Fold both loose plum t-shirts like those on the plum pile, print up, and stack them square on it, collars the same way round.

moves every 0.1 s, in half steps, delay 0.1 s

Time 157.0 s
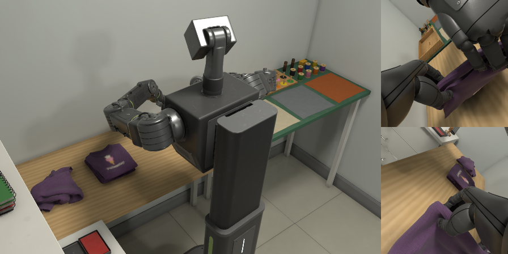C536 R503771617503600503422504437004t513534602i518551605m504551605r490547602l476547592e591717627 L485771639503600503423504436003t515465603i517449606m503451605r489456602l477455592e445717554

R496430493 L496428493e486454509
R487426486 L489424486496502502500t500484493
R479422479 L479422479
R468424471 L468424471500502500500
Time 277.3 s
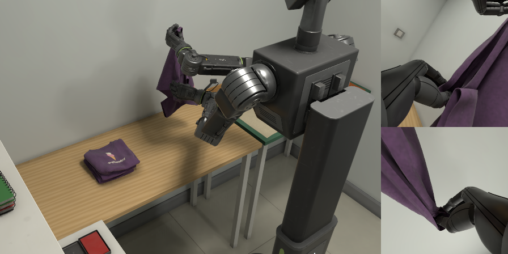C536 R496664629523466591403500524000t515537603i516549606m503547605r490541602l477543592e582682594 L494719621444508582579534550000t513466603i516453605m503454604r490458603l477456592e528708525

hold
hold
hold
hold
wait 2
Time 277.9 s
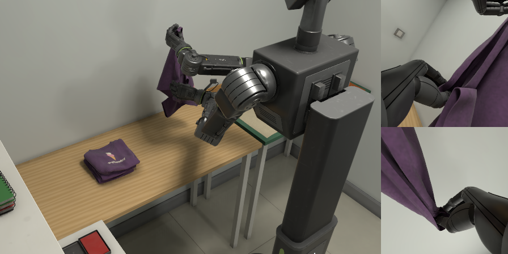C536 R496664629523466591403500524000t515537603i516549606m503547605r490541602l477543592e582682594 L494719621444508582579534550000t513466603i516453605m503454604r490458603l477456592e528708525

hold
hold
hold
hold
hold
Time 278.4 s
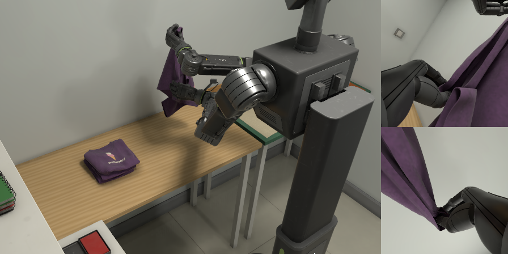C536 R496664629523466591403500524000t515537603i516549606m503547605r490541602l477543592e582682594 L494719621444508582579534550000t513466603i516453605m503454604r490458603l477456592e528708525

hold
hold
hold
hold
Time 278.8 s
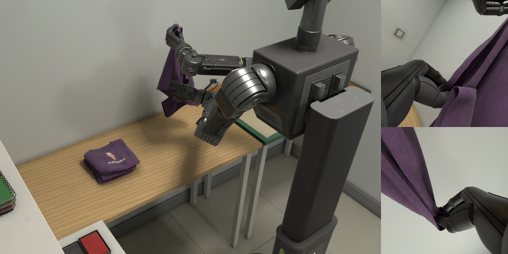C536 R496664629523466591403500524000t515537603i516549606m503547605r490541602l477543592e582682594 L494719621444508582579534550000t513466603i516453605m503454604r490458603l477456592e528708525

hold
hold
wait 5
R506500499494498501500 L499498489504510494500
R510500502489494501500 L495496480507520488500e484526450
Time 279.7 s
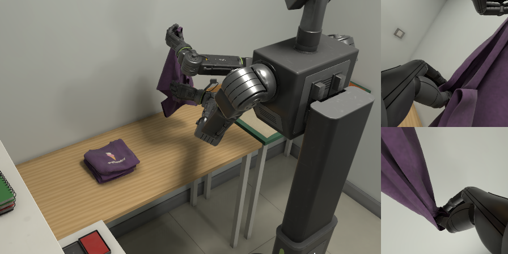C536 R496664629523466591403500524000t515537603i516549606m503547605r490541602l477543592e582682594 L494719621444508582579534550000t513466603i516453605m503454604r490458603l477456592e528708525

R512502503485490501500 L490494471510528484500e474532428
R514502502483490502500e521518506 L490494467511532481500
R515504504481490502500e521522501 L490492467514534482500
R518504505482490504500e521524498 L493492468514534482500
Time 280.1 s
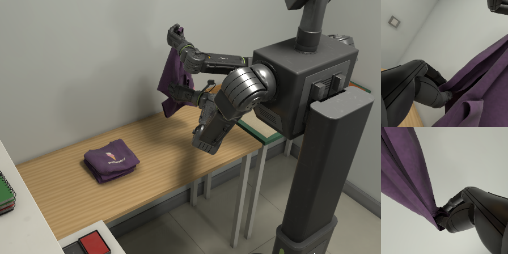C536 R498665630519473594402501520000t515537603i516549606m503547605r490541602l477543592e585684596 L493718618455509589587526542000t513466603i516453605m503454604r490458603l477456592e524712516

R518504505482490504500e521520501 L491490469514534482500
R518502505482490504500 L492490470513534480500
R518504505481490502500 L493490472511534481500
R518504505481490502500 L495490471511536481500
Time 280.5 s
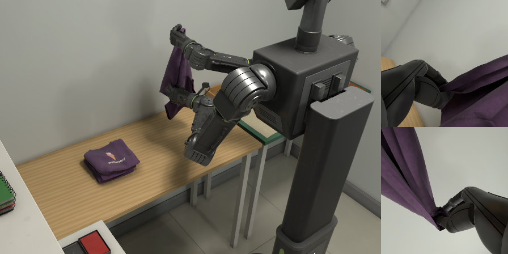C536 R500666631515482597401501515000t515537603i516549606m503547605r490541602l477543592e588687596 L492717614471507595595516528000t513466603i516453605m503454604r490458603l477456592e518714504

R521504506481490502500 L496490473512536483500
R521504506481490502500 L496490473512536483500
R521504506479490503500 L494490474505538488500
R521504506479490503500 L492488475499542494500
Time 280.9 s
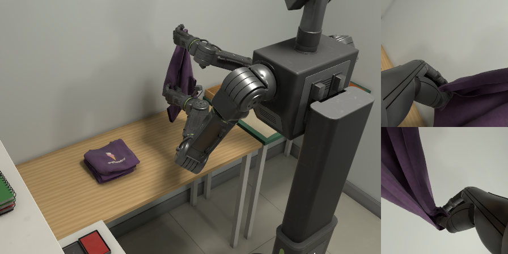C536 R502667632509493599400501509000t515537603i516549606m503547605r490541602l477543592e592689597 L491716610492502600600503508000t512466603i516453605m503454604r490458603l477456592e511713495

R523504506478492504500 L492484475494546501500
R523504506478492504500 L492482475490548503500
R523506506478492504500 L495480476491548504500
R525506506477492502500 L495480476491548504500e423438462
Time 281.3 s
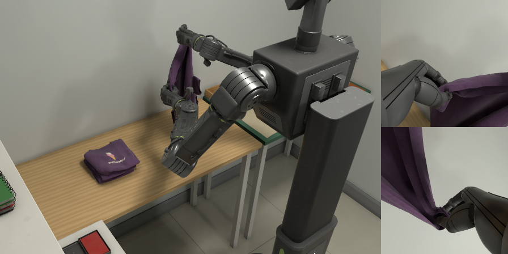C536 R505669633504505600400499504000t515537603i516549606m503547605r490541602l477543592e595690599 L491714606516504599599501484000t512466603i516454605m503454604r490458603l477456592e501708486

R525504506477492502500 L496480478491548504500
R528504507477494502500 L495480480489548505500
R528506507477494502500 L495480480489548505500
R529506506477492502500 L496480482489550505500
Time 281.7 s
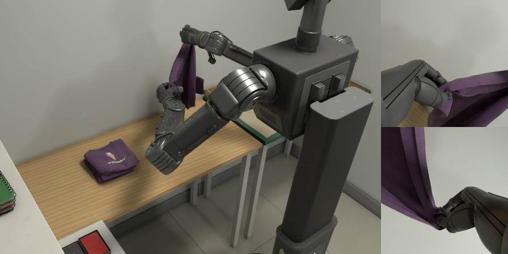C536 R508670634500516599400498500000t515537603i516549606m503547605r490541602l477543592e599691600 L490712603537508593593502463000t512466603i516454605m503454604r490458603l477456592e490699480

R529508506478492504500 L497480484489550505500
R529506506476492505500 L497478486489548505500
R529506506472494507500 L498476487486540511500
R531506505466496508500 L500474487481532520500
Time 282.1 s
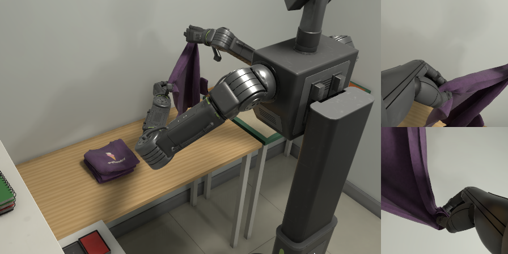C536 R512672635495530595400496496000t515537603i516549606m503547605r490541602l477543592e603692601 L490709600562515577578501437000t512466603i516454605m503454604r490458603l477456592e484692478

R533508504462498509500 L501474488479526526500
R533508504461498510500e525500510 L500474487476522529500
R536510505460500513500e526498512 L500474487477522531500
R536510505460500513500 L500472487477520531500
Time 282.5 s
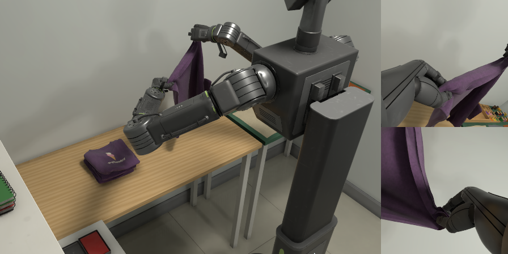C536 R516674635491547588401490495000t515537603i516549606m503547605r490541602l477543592e606693602 L491706598571530564566502425000t512466603i516454605m503454604r490458603l477456592e475678479

R538512504460500513500 L501472488477520531500
R537510502460498513500 L501472488477520531500
R537510502459498511500 L502472490476520532500
R536510500459498511500e530502507 L503472492476522532500
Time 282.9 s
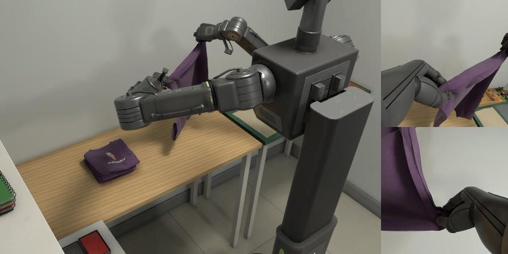C536 R521677636487564575402482498000t515537603i516549606m503547605r490541602l477543592e611694603 L491702596571548551557503418000t513466603i516454605m503455604r490458603l477456592e469660483

R535512499461498510500e538494515 L504470494476522532500
R535512499461500512500e546488522 L505470496477520531500
R534512497463504511500e546486522 L505470497483516533500
R533510495465508510500e544484521 L508472498487512533500
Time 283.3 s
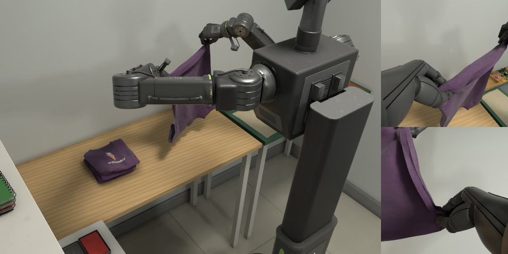C536 R525679635482577561403477500000t515537603i516549606m503547605r490541602l477543592e616694605 L491699594567563538549501413000t513466603i516454605m503455604r490458603l477456592e467647487

R532510493467512510500e543484519 L508472498491510536500
R531510491468512511500e542484517 L508472498492508535500e505446520
R531512491468514511500e544484517 L510472497492508535500e504462513
R531512491468514511500e545484516 L511472499492508535500
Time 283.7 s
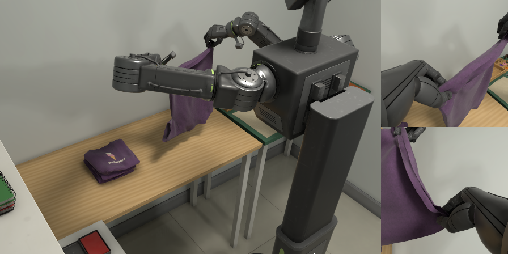C536 R531681634479587545405471511000t515537603i516549606m503547605r490541602l477543592e623692608 L491695594555578529542504409000t513466603i516454605m503455604r490458603l477456592e468636490

R531510491469514509500e545482516 L511472499495508536500
R531510490469512509500e545480514 L509472500495508536500
R531510490469512509500e546480513 L509472500495506536500
R530510488468512511500e547480510 L510472502494506534500
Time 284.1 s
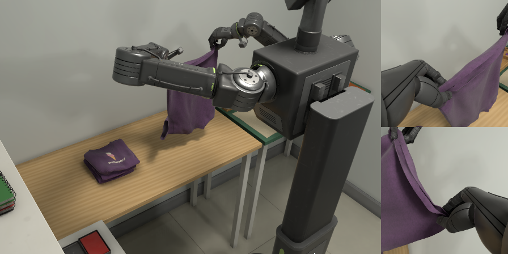C536 R535683632477592532408469523000t514537603i516549606m503547605r490541602l477543592e631689610 L491691594540588524536508407000t513466603i516454605m503455604r490458603l477456592e469632491

R531510487468514511500e549480509 L512472501494508534500
R530510488469514510500e546480509 L510472502494508534500
R524508490478510506500e534484506 L509480500
hold
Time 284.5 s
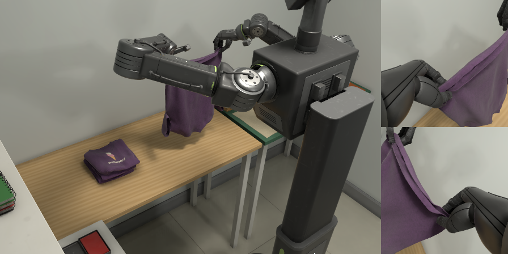C536 R539685630473595517412468535000t514537603i516549606m503547605r490541602l477543592e639686611 L492687594524595520531512406000t513466603i516454605m503455604r490458603l477456592e470627493

hold
L501498497499500503500
hold
R501498497
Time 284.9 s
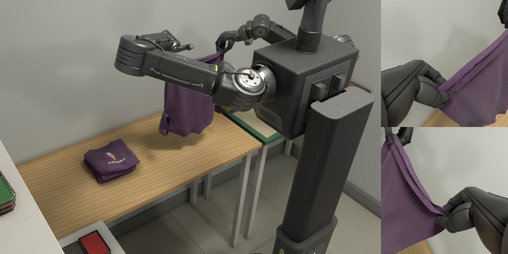C536 R541686629472595513413469539000t514537603i516549606m503547605r490541602l477543592e641685612 L492686594519596519529513405000t513466603i516454605m503455604r490458603l477456592e470626494

hold
hold
hold
R500498496
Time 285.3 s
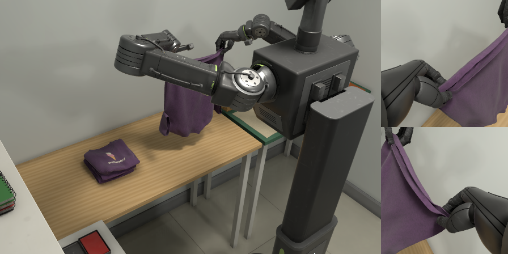C536 R541686629472595513413469539000t514537603i516549606m503547605r490541602l477543592e641685612 L492686594518597519529513405000t513466603i516454605m503455604r490458603l477456592e470626494

L503500496
hold
hold
R501500497
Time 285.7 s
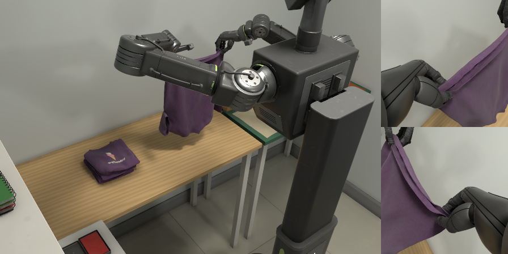C536 R541686629472595513413469539000t514537603i516549606m503547605r490541602l477543592e641685612 L492686594518597519529513405000t513466603i516454605m503455604r490458603l477456592e470626494

hold
hold
hold
hold
hold
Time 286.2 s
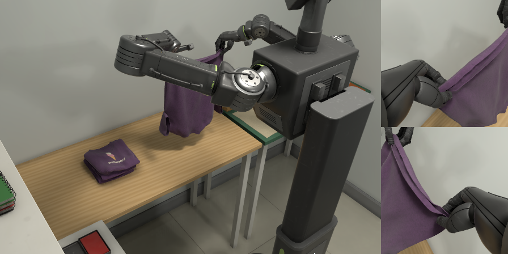C536 R541686629472595513413469539000t514537603i516549606m503547605r490541602l477543592e641685612 L492686594518597519529513405000t513466603i516454605m503455604r490458603l477456592e470626494

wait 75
R510504488497502495500e505488506 L510504488497502504500
R518510478493504490500e512476512 L519510475495502507500
R529516468490508485500e519466515 L527518464490502512500
R534522461489510481500e520462517 L532522456486502513500
R539524457489510478500e517462516 L534524452485502514500
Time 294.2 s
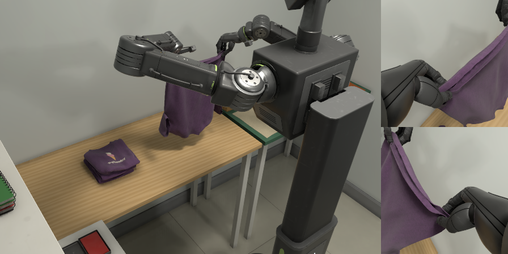C536 R543688627476596511413474541000t514537603i516549606m503547605r490541602l477543592e642682613 L494688591515597516528511405000t513466603i516454605m503455604r490458603l477456592e470626493

R541526456489510477500e515462517 L536526451485504514500
R541526456489510477500e512464516 L536526451485504514500
R539526457487512478500e510464515 L536526451485504514500
R536524460488510479500e504464513 L533524453485504514500
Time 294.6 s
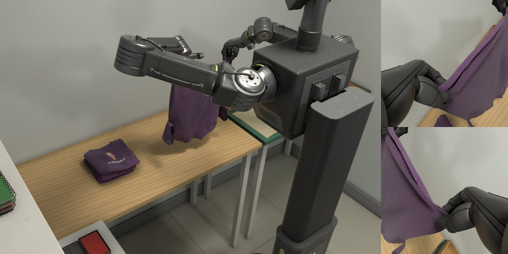C536 R549692620488599506413486547000t514537603i517549606m503547605r490541602l477543592e645676615 L499692584508599508526506404000t513466603i516454605m503455604r490458603l477456592e470625493

R532522465489510481500e504464513 L531522458486502513500
R524514475493506486500e503474510 L521514470491502509500
Re499482507
hold
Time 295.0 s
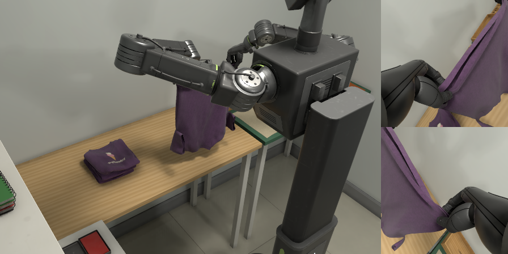C536 R553695614497600501415497552000t514537603i517549606m503547605r490541602l477543592e647671617 L503695578501600502525501403000t513466603i516454605m503455604r490458603l477456592e470625494

R503500496
L501500497
hold
hold
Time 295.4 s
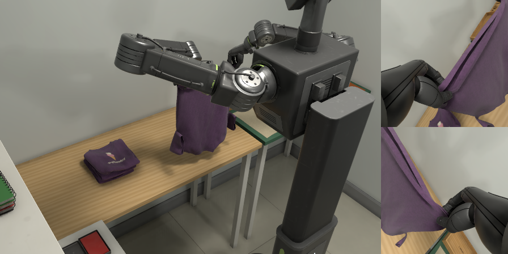C536 R554696613500600500415500553000t514537603i517549606m503547605r490541602l477543592e647670618 L504696577500600500524500403000t513466603i516454605m503455604r490458603l477456592e470625494

hold
hold
hold
B494500500
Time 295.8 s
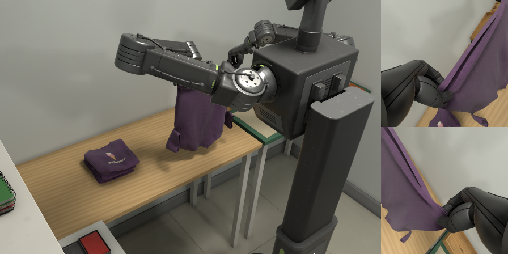C536 R555696613500600500415500553000t514537603i517549606m503547605r490541602l477543592e647670618 L504696577500600500524500403000t513466603i516454605m503455604r490458603l477456592e471625494

B481500500
B465500500
B453500500
B449500500
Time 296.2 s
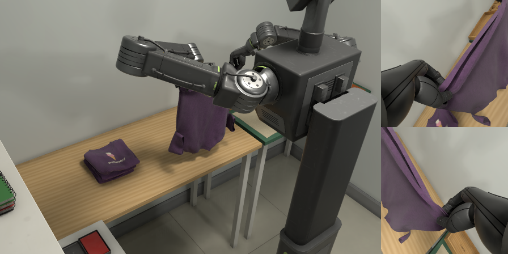C536 R558697609500600499415501553000t514537603i517549606m503547605r490541602l477543592e651670612 L507697572501600500524500403000t513466603i516454605m503455604r490458603l477456592e475625488

B453500500
B464500500
B480500500
hold
